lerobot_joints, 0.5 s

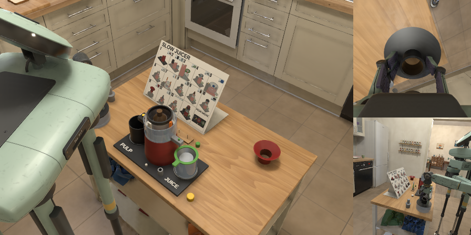R joints -89 91 85 134 86 93 -78, 547 129 81, 0 0 -100, -54 84 0, 68. Torso joints 618. Base. Camera -441 -549 1100, 69 19 -70, 26 -97 -1
{"j1.pos": -88.9, "j2.pos": 90.9, "j3.pos": 84.9, "j4.pos": 133.8, "j5.pos": 85.8, "j6.pos": 92.9, "j7.pos": -77.8, "grip.pos": 57, "t1.pos": 618.1, "forward.pos": 0.0, "left.pos": 0.0, "turn_left.pos": 0.0}

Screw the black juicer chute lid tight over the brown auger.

{"j1.pos": -88.9, "j2.pos": 90.9, "j3.pos": 85.0, "j4.pos": 133.8, "j5.pos": 85.9, "j6.pos": 92.8, "j7.pos": -77.8, "grip.pos": 33, "t1.pos": 618.1, "forward.pos": 0.1, "left.pos": 0.0, "turn_left.pos": 0.0}
